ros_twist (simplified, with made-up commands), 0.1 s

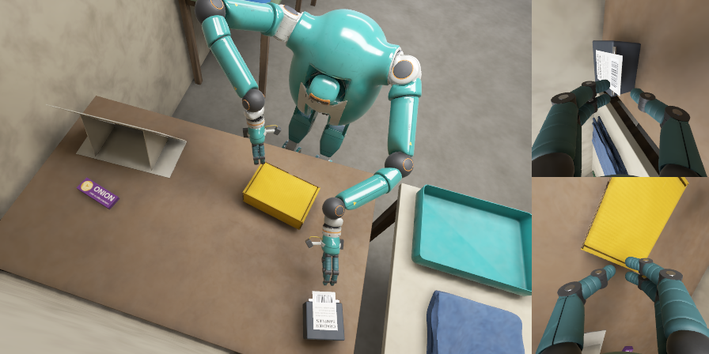R 485 -96 183, 24 25 -94, 81 48 33, 13, tips 0 -15 145, 12 15 147, -12 14 146. L 740 298 104, 74 35 -57, -51 -25 -82, 28, tips 0 23 145, 12 -22 147, -12 -22 146. Base. Camera 1024 154 1146, -44 -18 -88, -46 89 5

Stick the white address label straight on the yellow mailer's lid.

right_twist: {linear: {x: 0.000, y: 0.000, z: 0.000}, angular: {x: 0.00, y: 0.00, z: 0.00}}
right_gripper: {position: 0.013}
right_thumb: {thumb_x: 0.000, thumb_y: 0.000, thumb_z: 0.000}
right_index: {index_x: 0.000, index_y: 0.000, index_z: 0.000}
right_middle: {middle_x: 0.000, middle_y: 0.000, middle_z: 0.000}
left_twist: {linear: {x: 0.097, y: 0.016, z: -0.049}, angular: {x: 0.00, y: 0.00, z: 0.00}}
left_gripper: {position: 0.020}
left_thumb: {thumb_x: 0.000, thumb_y: -0.025, thumb_z: 0.000}
left_index: {index_x: 0.000, index_y: 0.021, index_z: 0.000}
left_middle: {middle_x: 0.000, middle_y: 0.031, middle_z: 0.000}
cmd_vel: {linear: {x: 0.000, y: 0.000}, angular: {z: 0.00}}
